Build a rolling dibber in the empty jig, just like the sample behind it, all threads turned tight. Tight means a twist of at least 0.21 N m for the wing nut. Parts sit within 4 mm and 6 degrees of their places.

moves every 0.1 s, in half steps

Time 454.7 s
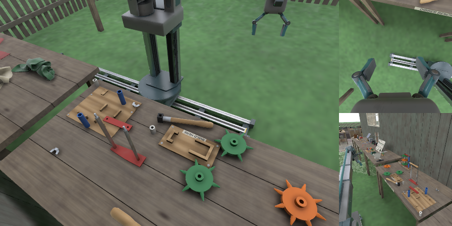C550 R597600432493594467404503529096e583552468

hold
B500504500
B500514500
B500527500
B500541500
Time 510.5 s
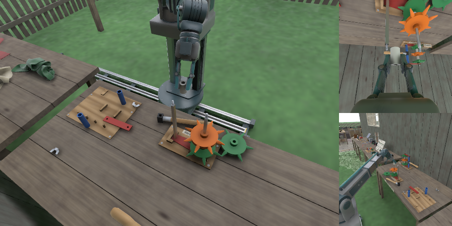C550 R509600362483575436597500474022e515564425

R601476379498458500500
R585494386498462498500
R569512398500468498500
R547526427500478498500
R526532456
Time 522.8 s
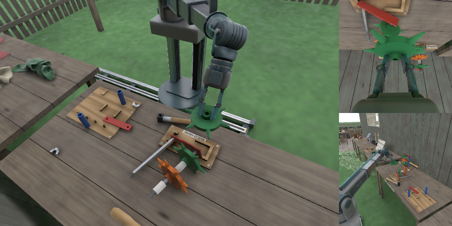C550 R524611341471579445590503457029e535570397

R500540502
R500526500
hold
hold
hold
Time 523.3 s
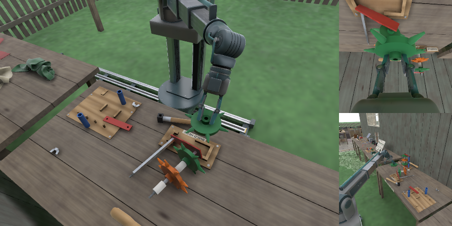C550 R524617341471579445590503457029e535575397

hold
R500500502500500500521
hold
hold
R500500500
hold
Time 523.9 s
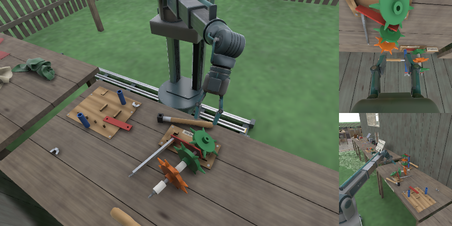C550 R524617342471579445590503457050e535575397

hold
hold
hold
hold
R508478515
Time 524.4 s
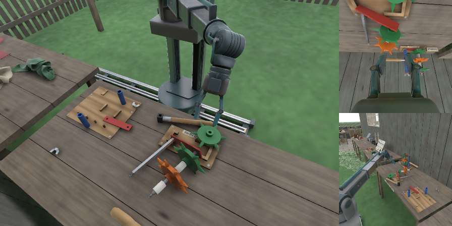C550 R524617342471579445590503457050e535575397

R513458535500500500504
R499444565500504500500
R476448592498508500500
R444472606498512500500
R418496610498516500500
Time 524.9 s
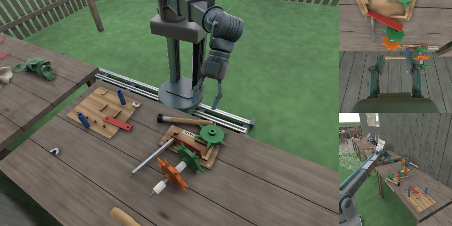C550 R522609353470578446589502454054e534568408

R401518606498518500500
R393534601498520500500
R388544598496522501500
R388548596496522501500
R388550594498522502500
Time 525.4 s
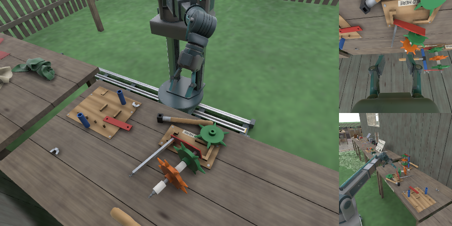C550 R502614373463577449582501443054e520574427

R388552594498522502500
R389552592498522502500
R387552592498524500500
R387554592498524500500
R387556592498524500500
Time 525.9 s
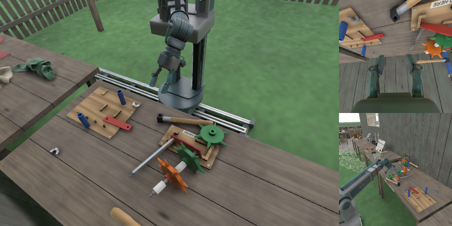C550 R481624391455576454573501431054e505584442

R387554592498524502500
R389556592498524502500
R389554592498524502500
R389556592498526502500
R389554592498526502500
